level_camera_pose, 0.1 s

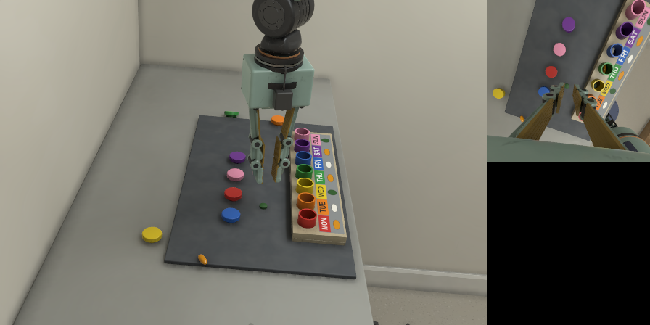R 94 664 1023, 1 100 1, 98 -1 20, 25. Base. Camera 766, 4 54 84, 100 -7 0
R524666506501600501598499520025 B500500500

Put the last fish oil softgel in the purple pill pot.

R517667495499600500597501526025
